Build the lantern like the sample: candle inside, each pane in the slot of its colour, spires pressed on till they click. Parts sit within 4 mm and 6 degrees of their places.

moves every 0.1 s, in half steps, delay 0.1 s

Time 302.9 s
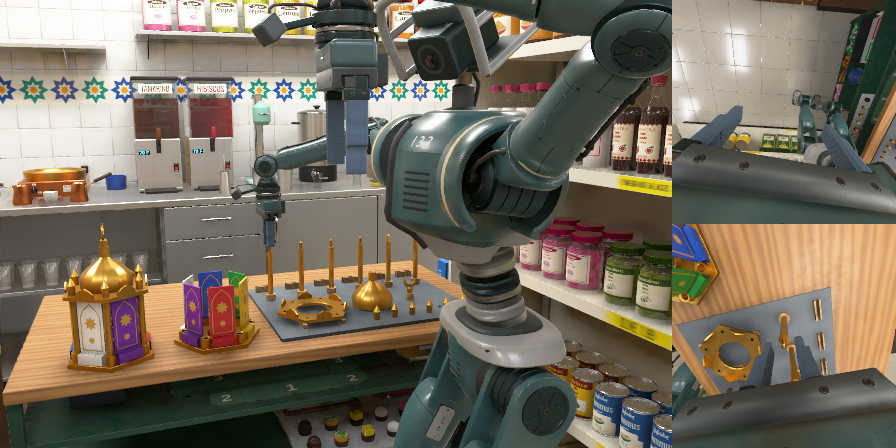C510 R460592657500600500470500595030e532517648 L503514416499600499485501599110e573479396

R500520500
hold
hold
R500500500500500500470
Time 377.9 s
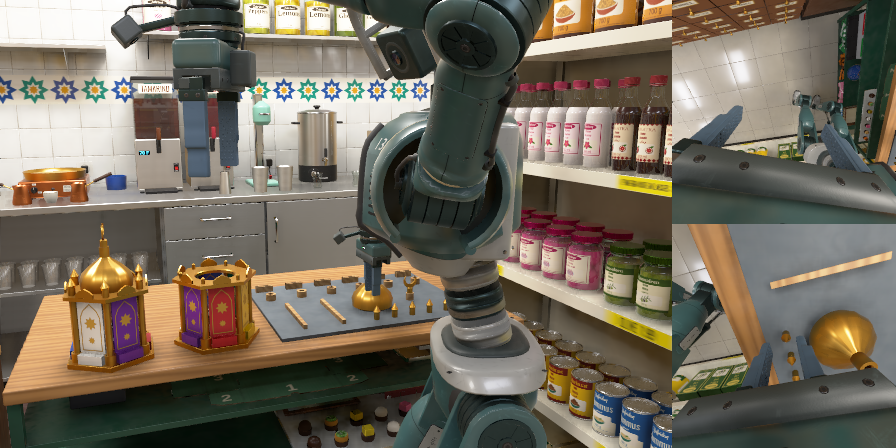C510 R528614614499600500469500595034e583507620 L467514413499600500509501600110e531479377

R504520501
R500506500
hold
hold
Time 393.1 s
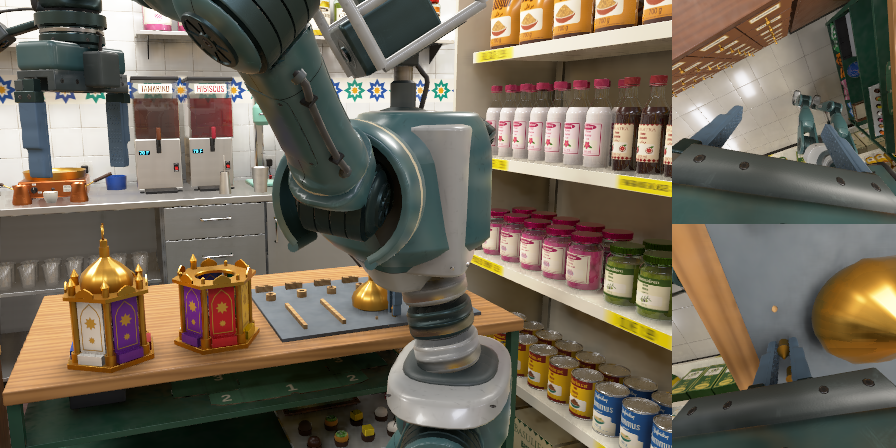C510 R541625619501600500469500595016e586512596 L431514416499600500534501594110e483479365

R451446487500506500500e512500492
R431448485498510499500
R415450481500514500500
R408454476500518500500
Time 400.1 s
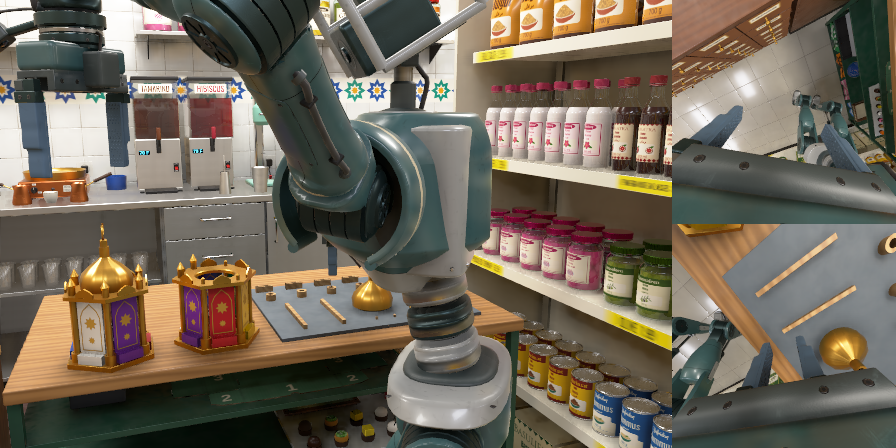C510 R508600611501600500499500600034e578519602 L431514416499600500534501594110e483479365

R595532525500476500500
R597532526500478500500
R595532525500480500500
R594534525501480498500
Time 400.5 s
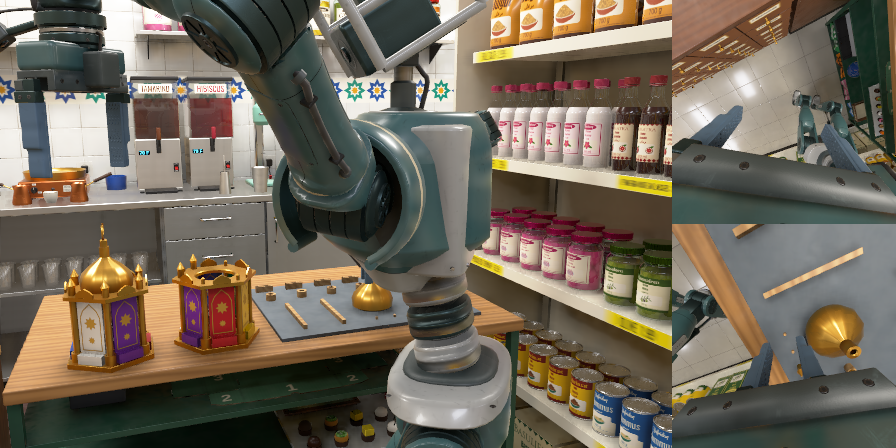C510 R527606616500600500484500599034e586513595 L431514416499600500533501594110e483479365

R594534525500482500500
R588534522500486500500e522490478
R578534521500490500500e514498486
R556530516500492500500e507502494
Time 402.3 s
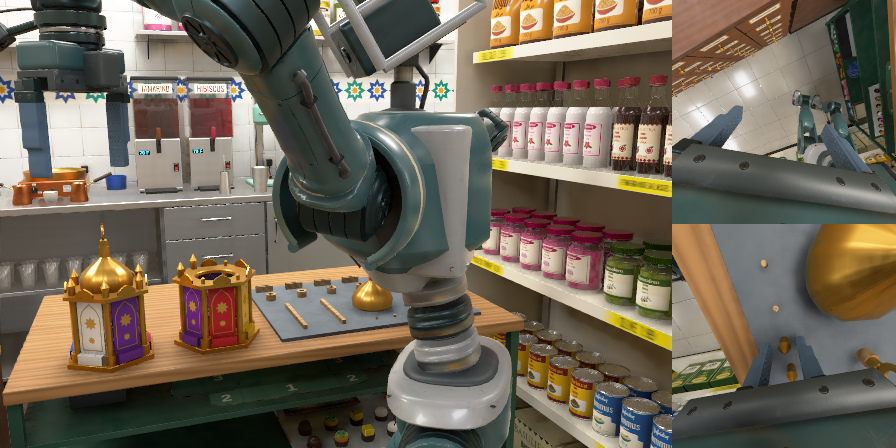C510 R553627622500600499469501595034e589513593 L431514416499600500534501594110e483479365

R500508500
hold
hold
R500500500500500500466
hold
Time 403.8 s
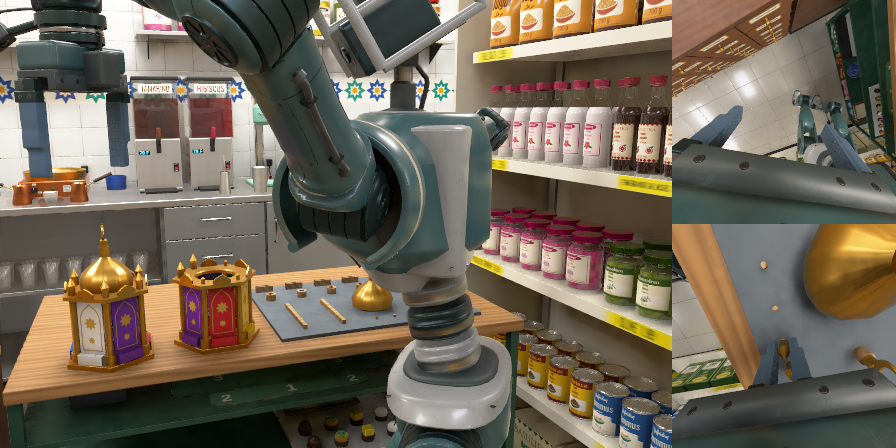C510 R553623623500600500469500595016e591511591 L431514416499600500534501594110e483479365

R438464494e496506505
R419462493e488512513
R408460493e476516523
R404460492e470520527
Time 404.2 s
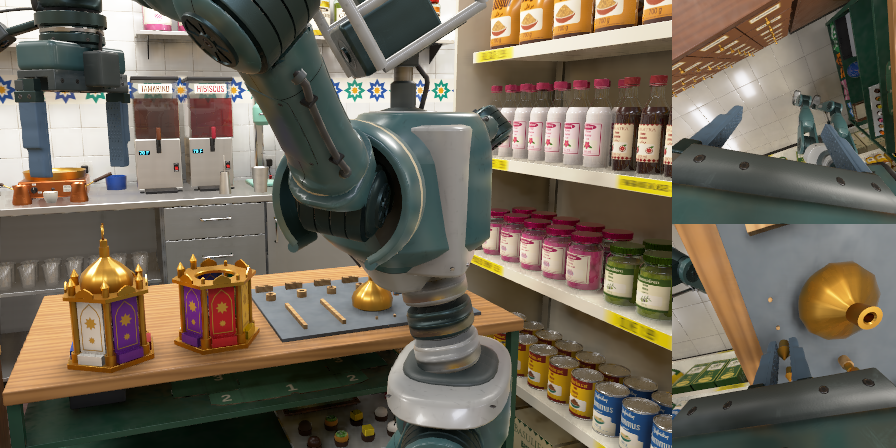C510 R540614621500600500469500595016e590511592 L431514416499600500533501594110e483479365

R400460492e464524531
R400462490e457530532
R400462490
R400464490
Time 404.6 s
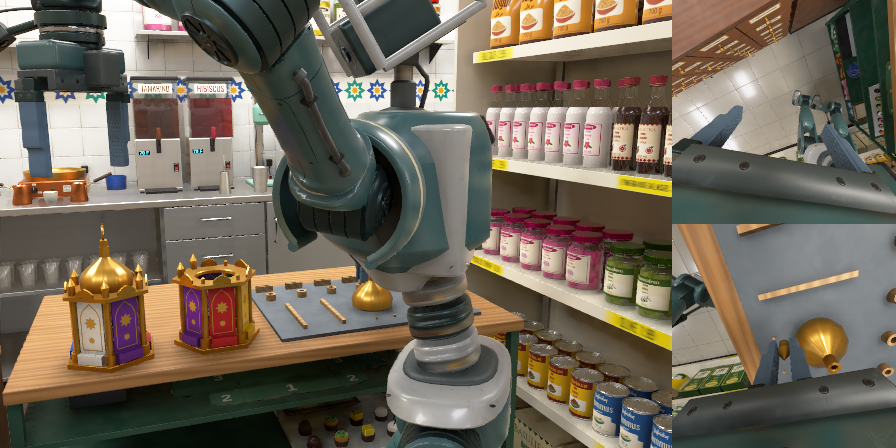C510 R518605620501600500469500595016e582516599 L431514416499600500533501594110e483479365

R400464492
R400464492
R400464492
R400464492
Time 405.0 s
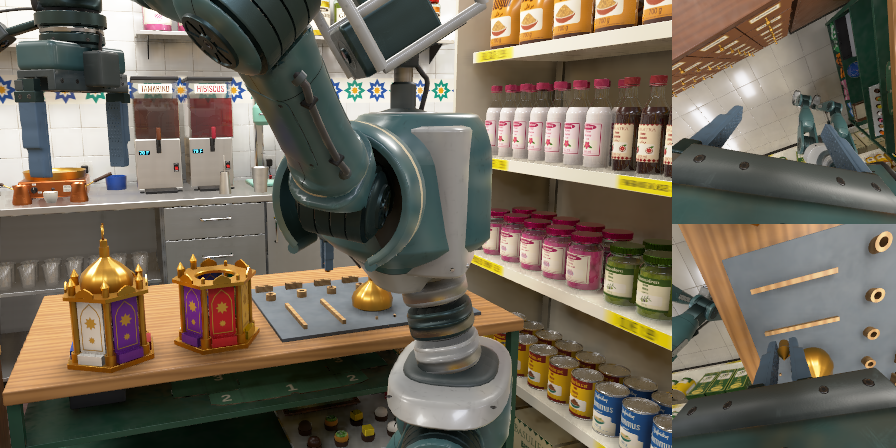C510 R496597617501600500469500595016e568524606 L431514416499600500533501594110e483479365

R399464489
R399466489e409522513
R400468492e405512507
R400468492
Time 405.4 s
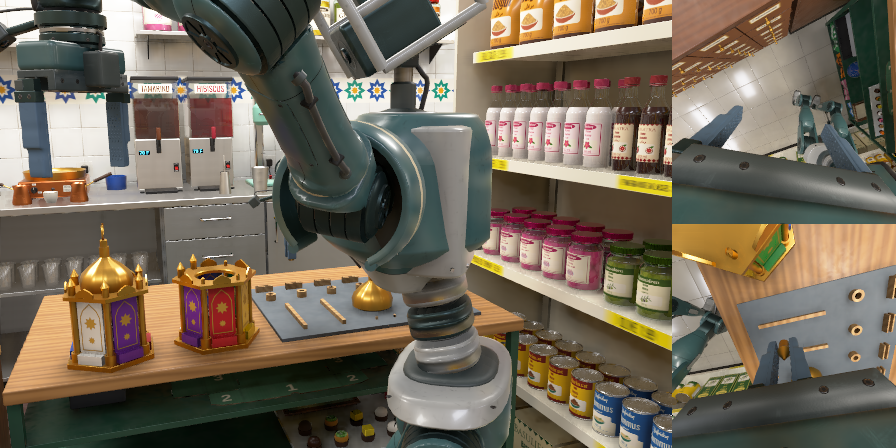C510 R474589615501600500469500595016e548530610 L431514416499600500534501594110e483479365

R398470491
R398474491
R407480491
R419488491
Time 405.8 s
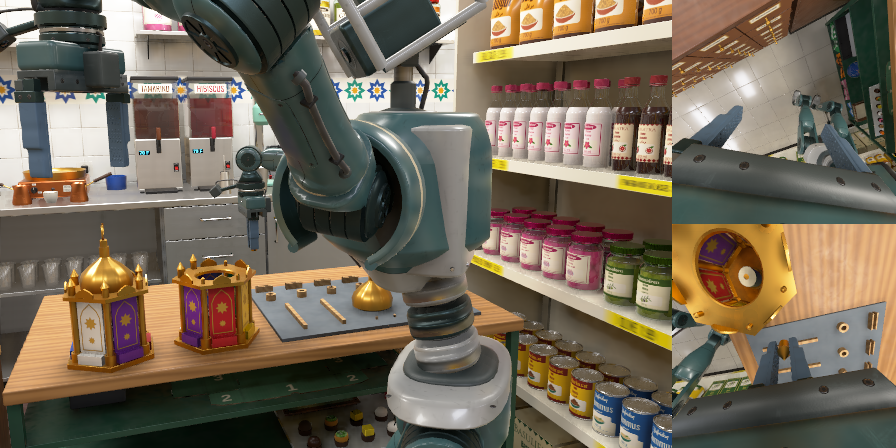C510 R451582613501600499469501595016e526532609 L431514416499600500534501594110e483479365

R439502495
R460512497
R481510499
hold
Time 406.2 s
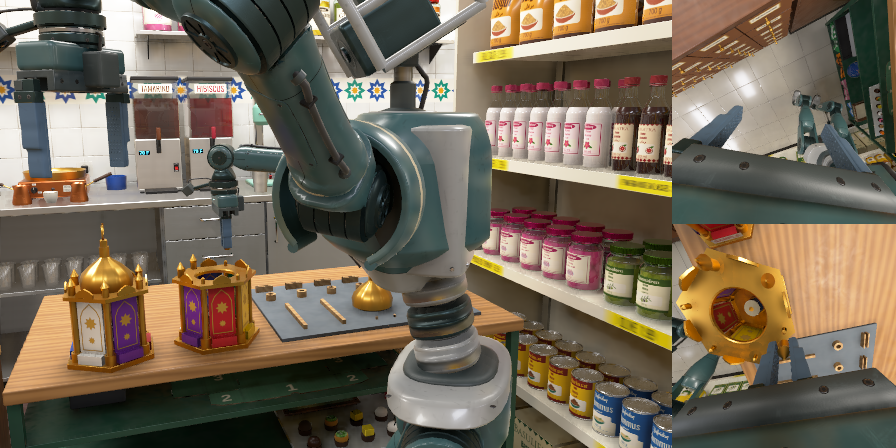C510 R437582612501600500469500595016e511533604 L431514416499600500534501594110e483479365

hold
hold
hold
R502512501501500498500
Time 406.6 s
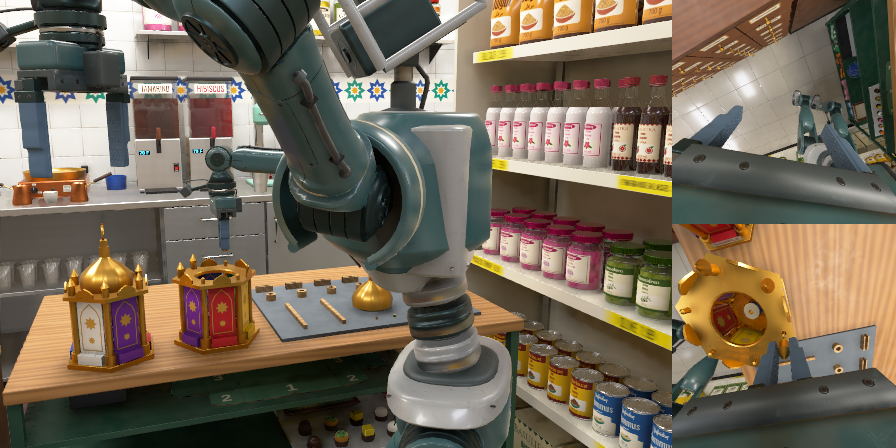C510 R436582612500600500469500595016e511533604 L431514416499600500533501594110e483479365

R503522499
R501526498
R500522500
R499520502
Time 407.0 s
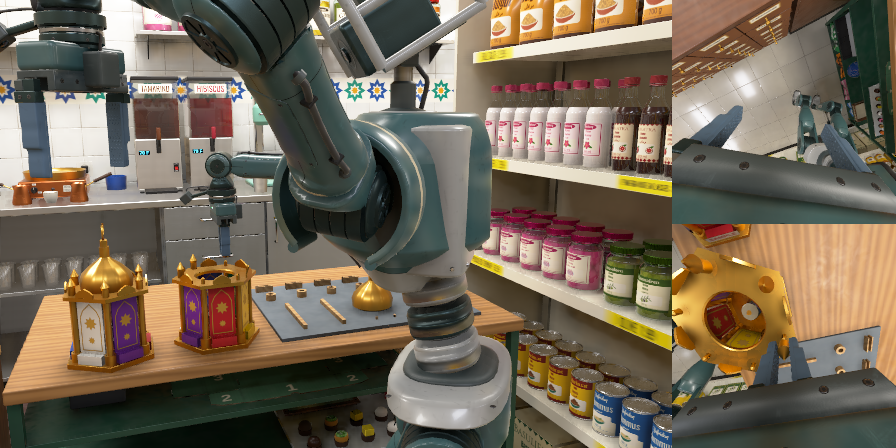C510 R437587612501600500469500595016e511535604 L431514416499600500533501594110e483479365

R500518500
R500518500e500500500
R500516500
R499508502
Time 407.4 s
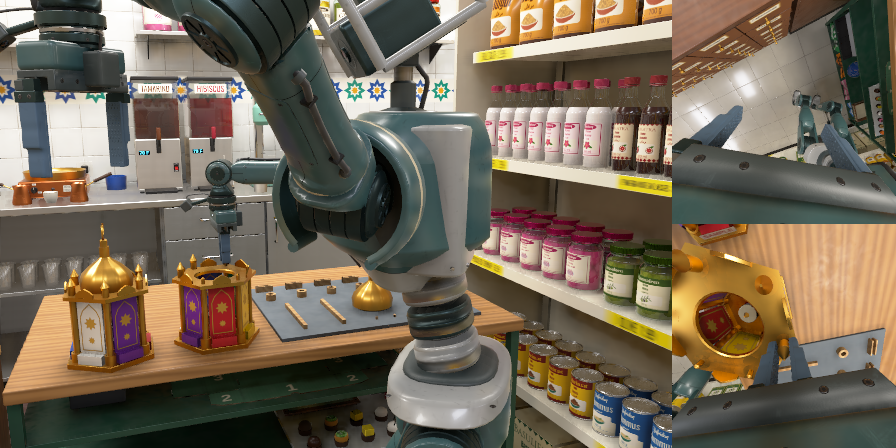C510 R436591612501600500469500595016e511536603 L431514416499600500534501594110e483479365

hold
hold
R500502500500500500510
hold
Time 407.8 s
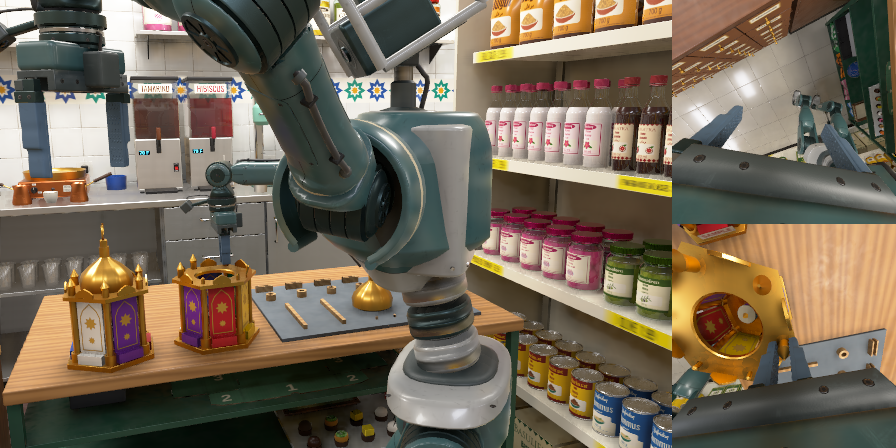C510 R436591612501600500469500595016e511536603 L431514415499600500533501594110e483479365

hold
hold
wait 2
R500472500
R500442500
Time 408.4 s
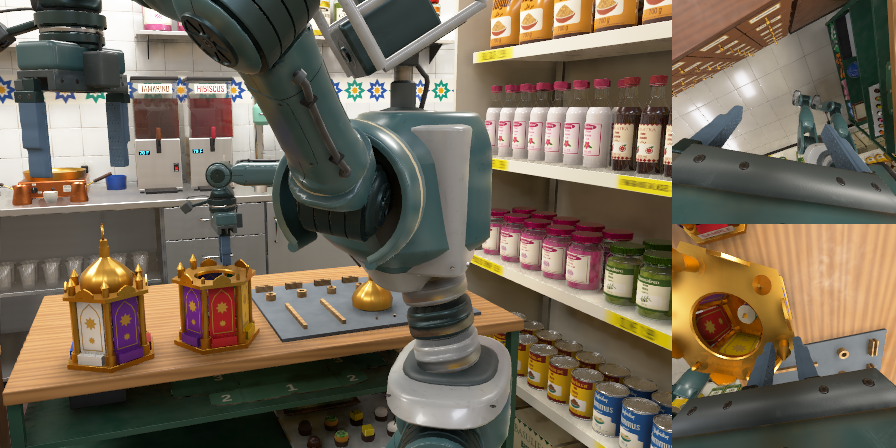C510 R437591612501600500469500595026e511536603 L431514416499600500533501594110e483479365

R504428500
R513434501500500500508
R532460502
R553490506
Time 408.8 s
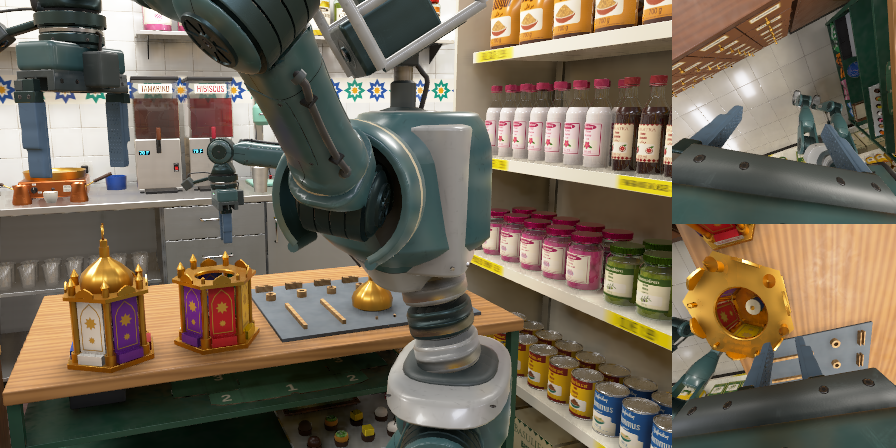C510 R440576612501600501469500595034e514531605 L431514415499600500533500594110e483479365

R574510510
R589518510
R595524510
R599528512
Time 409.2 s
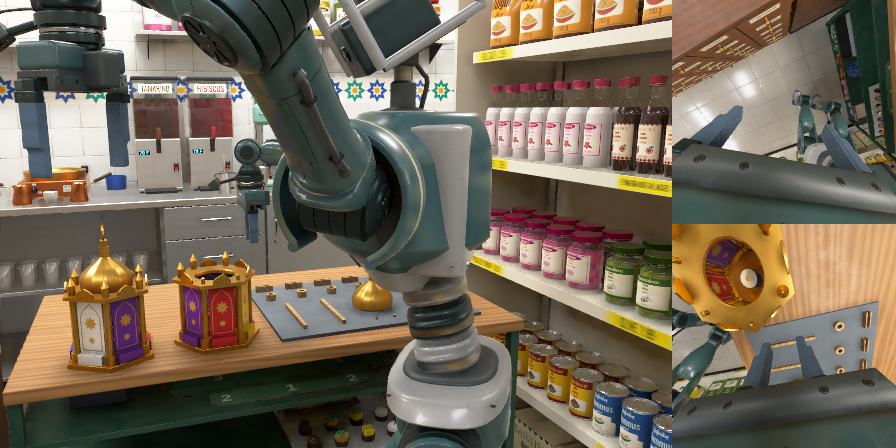C510 R456579614501600501469499595034e528531609 L431514416499600500534501594110e483479365

R599530512
R597532511
R597532511
R597534511
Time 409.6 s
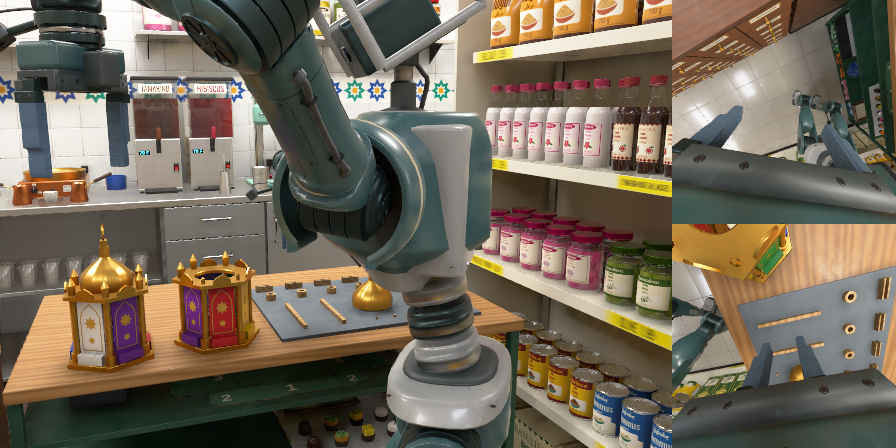C510 R478586617501600501469499595034e550529610 L431514416499600500533500594110e483479365

R597534511
R597534511
R597534511e574470472
R597536511e567476469
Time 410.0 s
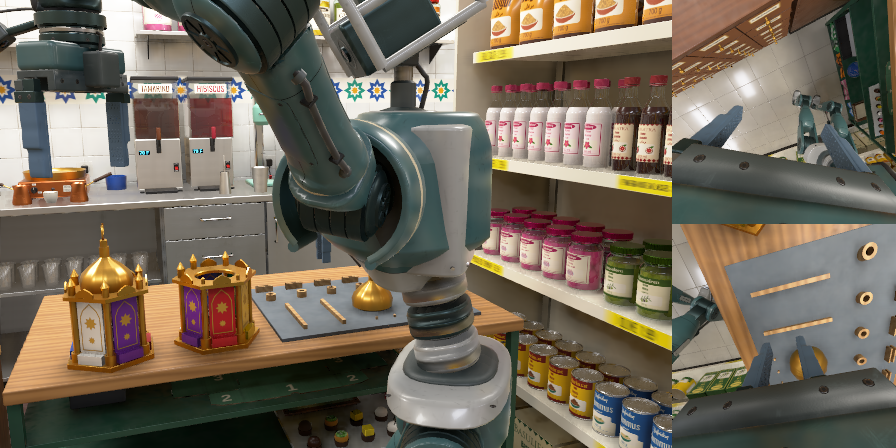C510 R502595619501600501469500595034e573521604 L431514416499600500533500594110e483479365

R595536510e561474466
R595536510e555470466
R597536511e548474466
R597536511500502500500
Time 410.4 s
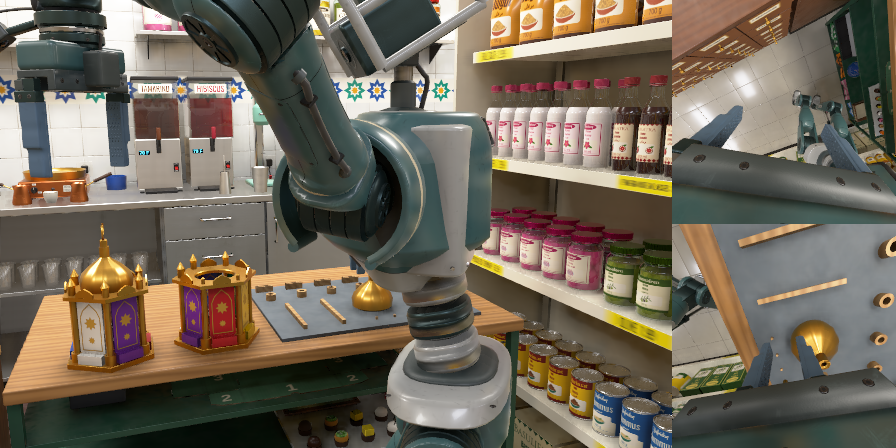C510 R521602621501600500469500595034e583516598 L431514416499600500534501594110e483479365

R597536511
R596534513500500500500
R597534511
R595534510
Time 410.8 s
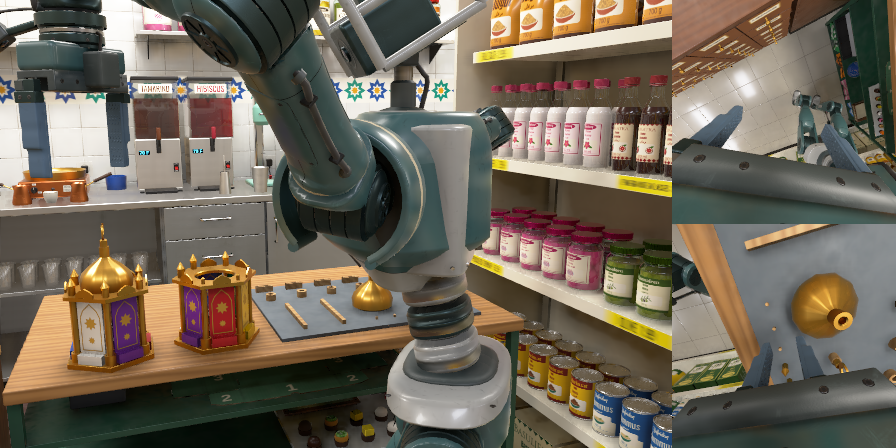C510 R545611624501600500469500595034e593510589 L431514416499600500534500594110e483479365

R589532510e522500478
R580530511
R562524508
R543516505
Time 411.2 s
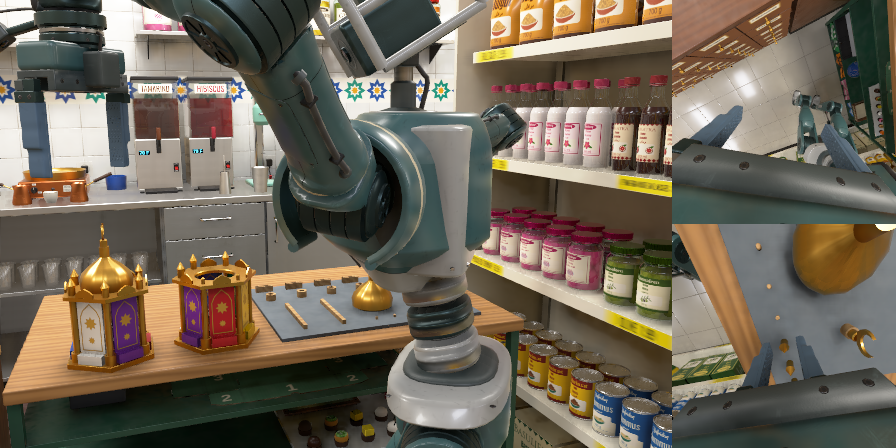C510 R561617626500600500470500595034e597510586 L431514416499600500533500594110e483479365

R523508503
hold
hold
hold
R498510499
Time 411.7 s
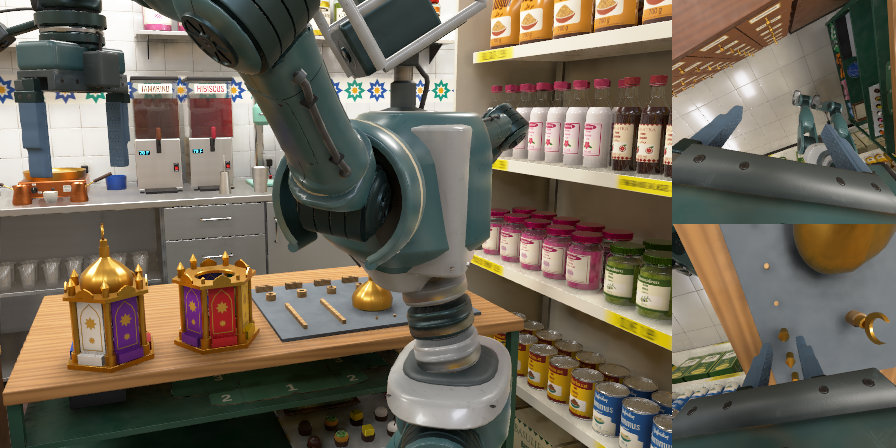C510 R566619627501600500470500595034e598510585 L431514416499600500533501594110e483479365

R497522501499500502500
R497528501
R500528500
R500526500
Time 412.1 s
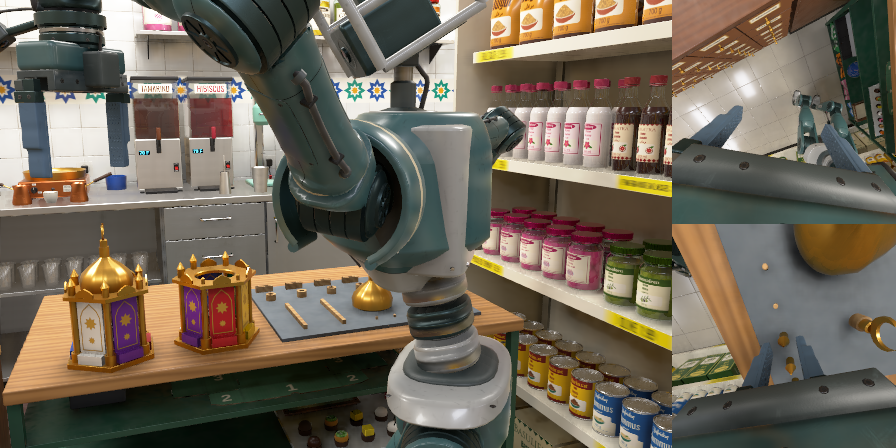C510 R565623627500600499470501595034e596512587 L431514416499600500533501594110e483479365

R500524500
R500520500
R500516500
hold
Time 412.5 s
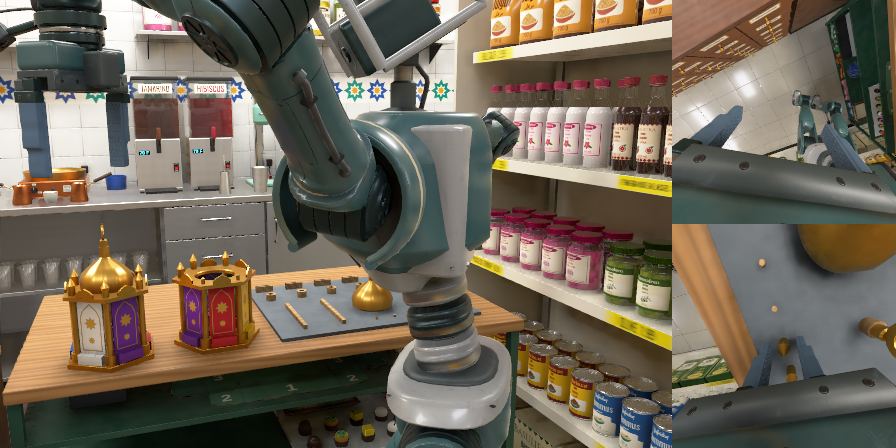C510 R565628627500600499470501595034e594514589 L431514416499600500533501594110e483479365

hold
R500500500500500500466
hold
hold
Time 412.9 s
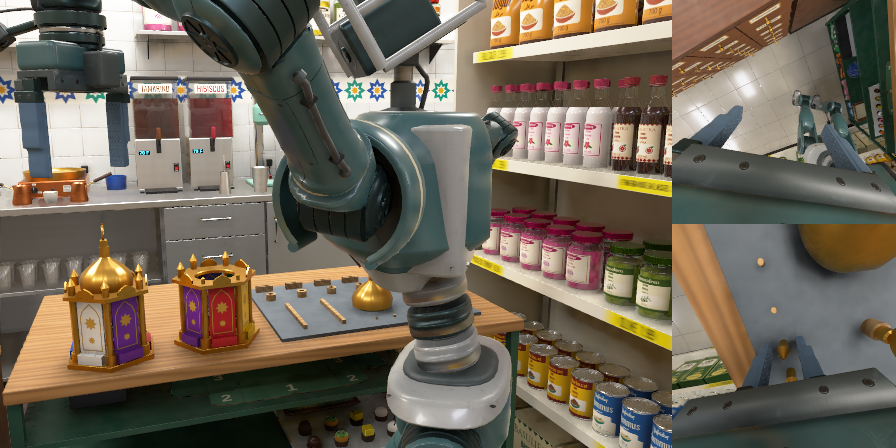C510 R565629627500600499470500595031e594515590 L431514416499600500533501594110e483479365

hold
hold
hold
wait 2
R498474499
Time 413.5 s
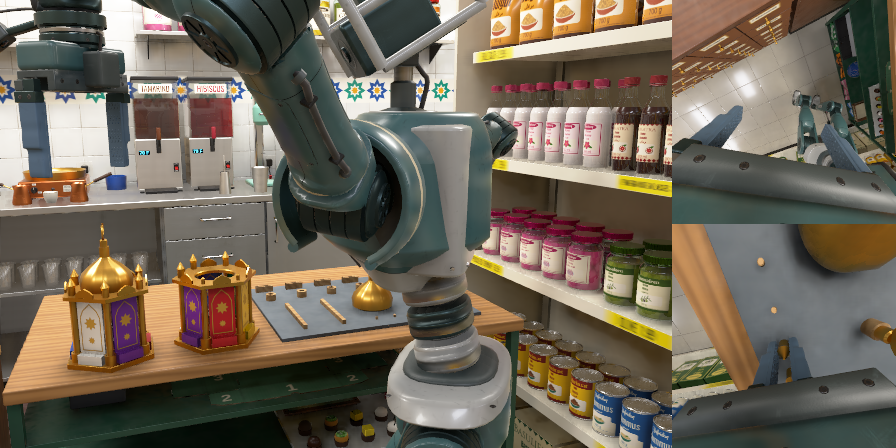C510 R565629627500600499470500595016e593515590 L431514416499600500534501594110e483479365

R493448497
R474444490
R454450481e507484488
R433454473e503488493
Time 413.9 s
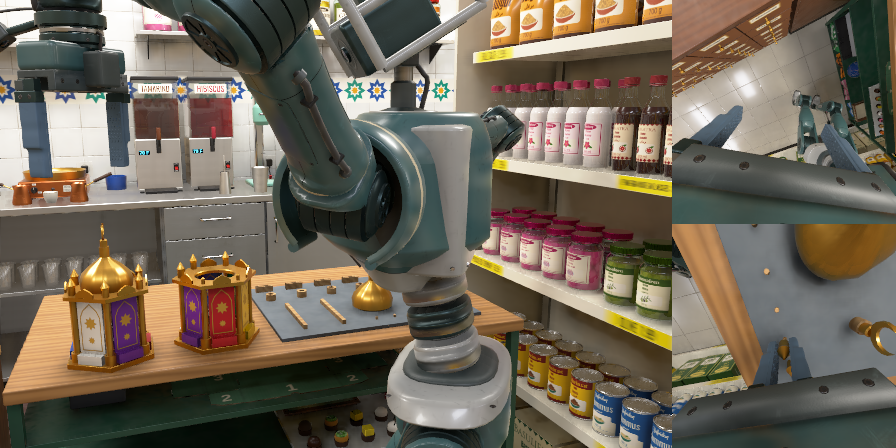C510 R563620626500600500470500595016e596510586 L431514415499600500533501594110e483479365

R418456467
R409458463
R406460465
R405462464
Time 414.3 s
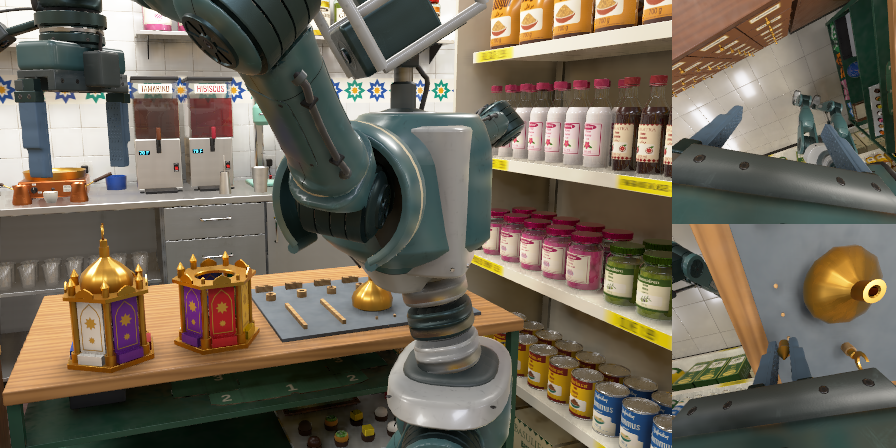C510 R546610619500600500470500595016e595508587 L431514415499600500533501594110e483479365

R405464464
R405466462e469528533
R403466461
R403468463
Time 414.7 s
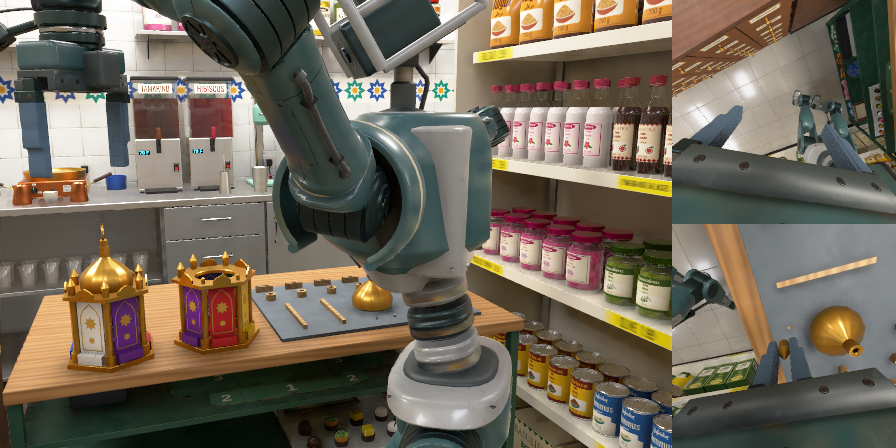C510 R522601609500600500470500595016e586514595 L431514416499600500534501594110e483479365

R405470464
R403468463
R403468461
R403470463
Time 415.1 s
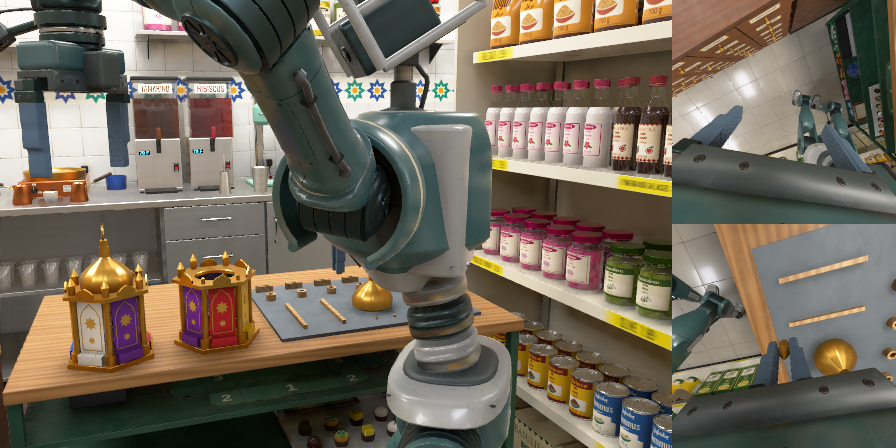C510 R500593601500600500470500595016e571522605 L431514416499600500534501594110e483479365

R403472463
R403472461
R403472461
R403472463
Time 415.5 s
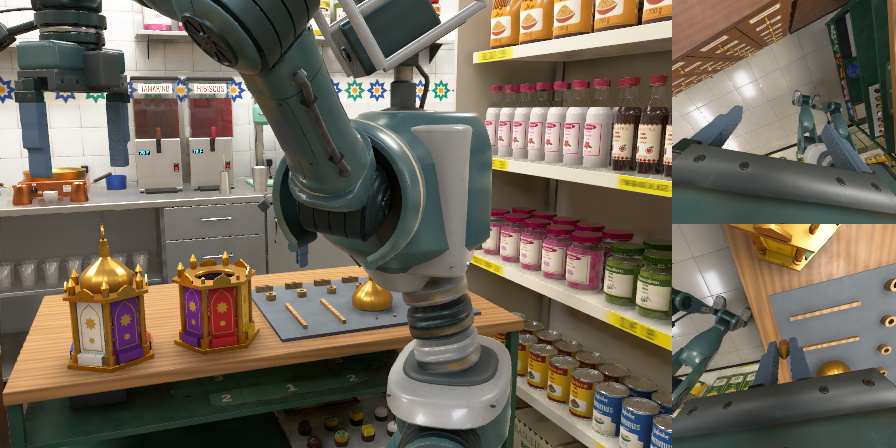C510 R481588594500600500470500595016e555528609 L431514416499600500534501594110e483479365

R401474462e394516501
R401476462
R401478462
R402482460
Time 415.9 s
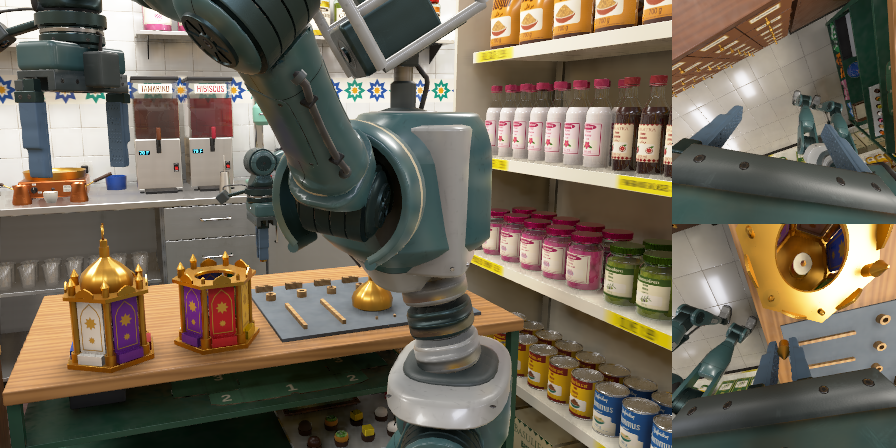C510 R459582585500600500470500595016e531533609 L431514416499600500533501594110e483479365

R403486461
R411492464
R424502469
R445514480
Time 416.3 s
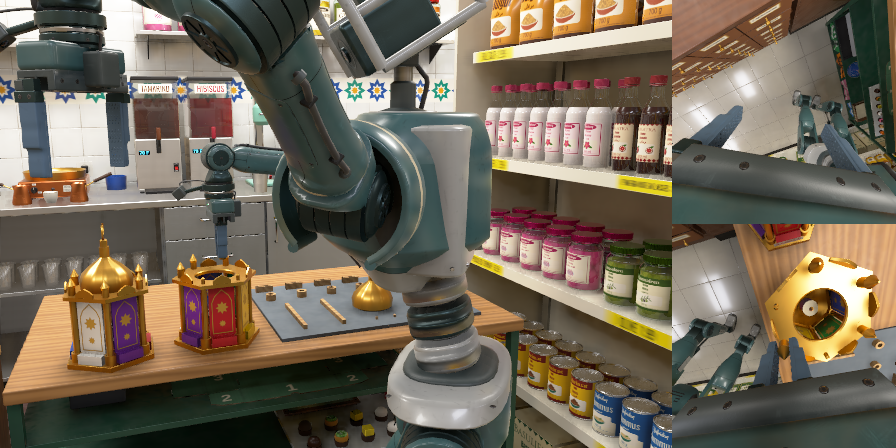C510 R438579577500600500470500595016e508534602 L431514416499600500533501594110e483479365

R468522489
R487518495
R496506499
hold
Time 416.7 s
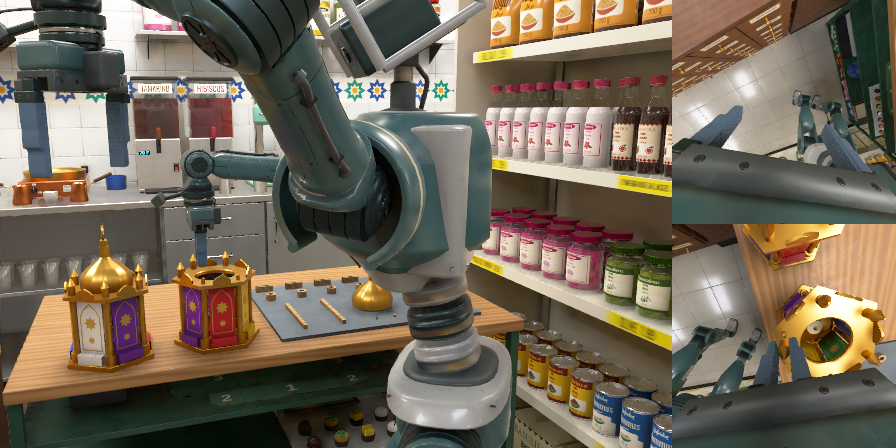C510 R430582573500600500470500595016e501536598 L431514416499600500534501594110e483479365

hold
R502510501
R502522501
R502526501
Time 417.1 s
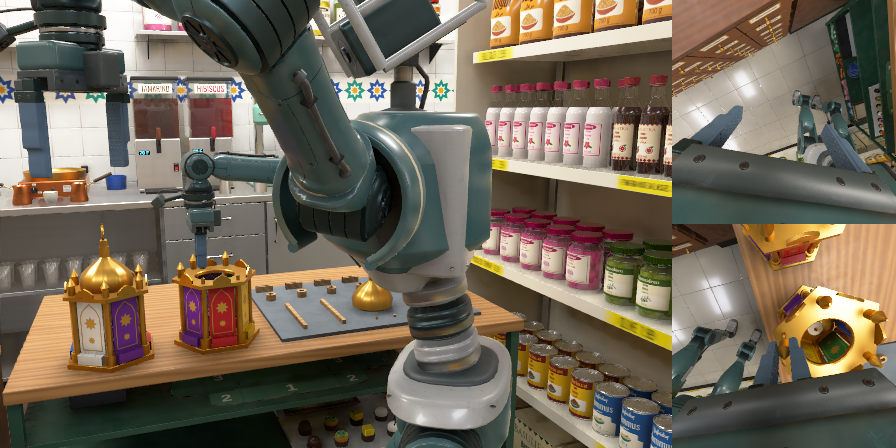C510 R430584573500600500470500595016e501537598 L431514416499600500533501594110e483479365

R500522500
R500518500
R500518500
R500518500e500500500
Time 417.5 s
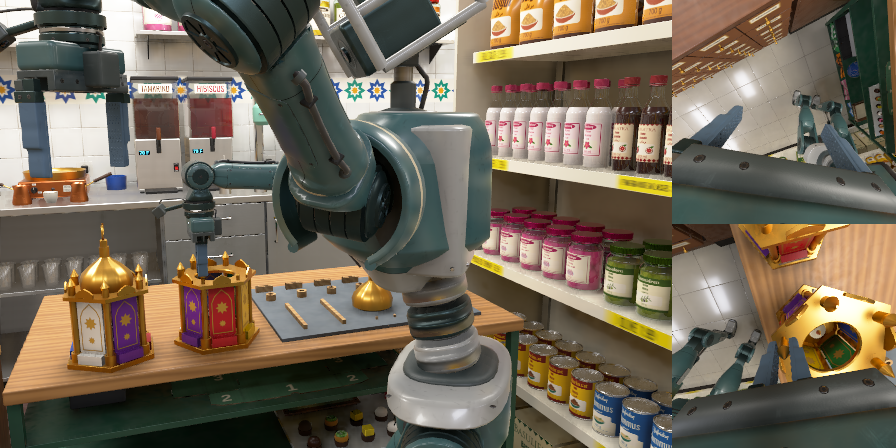C510 R430588574500600500470500595016e501538598 L431514416499600500533501594110e483479365

R500516500
R500510500
hold
hold
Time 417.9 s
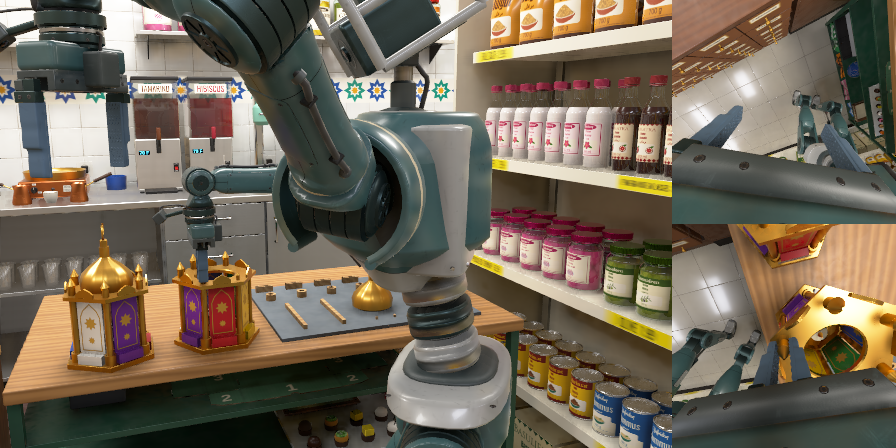C510 R430591574500600500470500595016e502539598 L431514416499600500533501594110e483479365

R500500500500500500510
hold
hold
hold
hold
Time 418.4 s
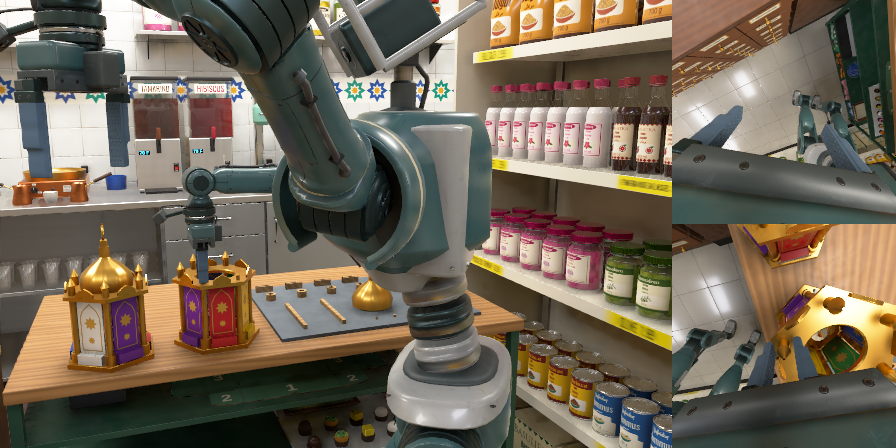C510 R430591574500600500470500595026e501539598 L431514416499600500534501594110e483479365

hold
R500472500
R500446500
R508440501
R519450507500500500508
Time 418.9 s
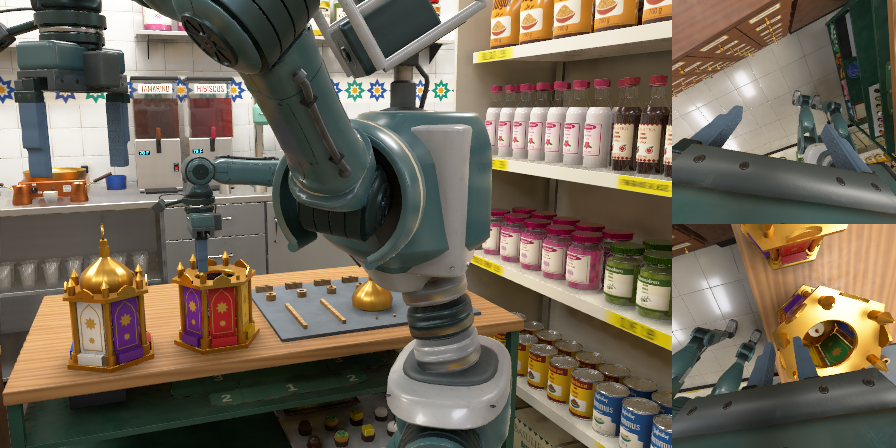C510 R430584574499600500470500595026e501537598 L431514416499600500533501594110e483479365

R537472515
R556494522
R576510531
R588516533
